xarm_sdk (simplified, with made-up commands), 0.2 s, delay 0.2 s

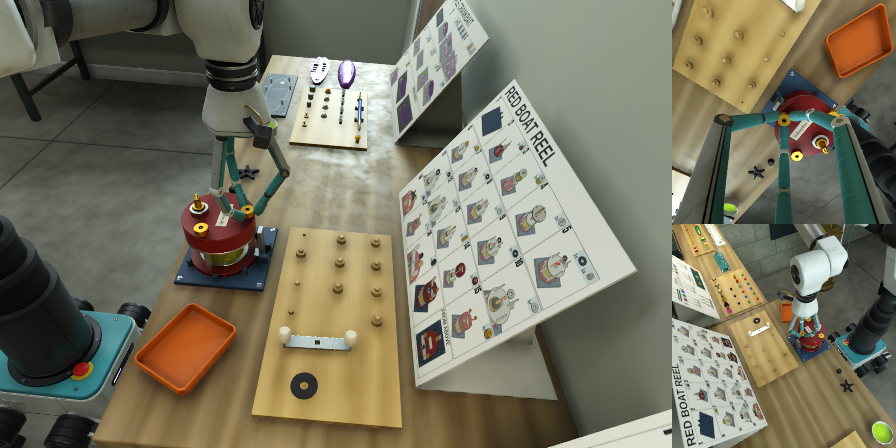R 513 -3 112, 0 0 -100, -99 -11 0, 14, tips 0 -14 199, 11 8 199, -11 7 199. Base. Camera 662 -470 530, -2 73 -68, 99 8 6
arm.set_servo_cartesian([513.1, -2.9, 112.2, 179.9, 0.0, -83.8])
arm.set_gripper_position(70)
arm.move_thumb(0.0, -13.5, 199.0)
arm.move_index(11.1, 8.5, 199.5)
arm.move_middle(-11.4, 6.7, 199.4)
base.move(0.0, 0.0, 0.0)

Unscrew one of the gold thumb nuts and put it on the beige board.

arm.set_servo_cartesian([512.8, -4.8, 112.2, 179.9, 0.3, -38.2])
arm.set_gripper_position(3)
arm.move_thumb(0.0, -7.2, 197.1)
arm.move_index(1.2, -0.5, 195.4)
arm.move_middle(0.4, 4.6, 195.5)
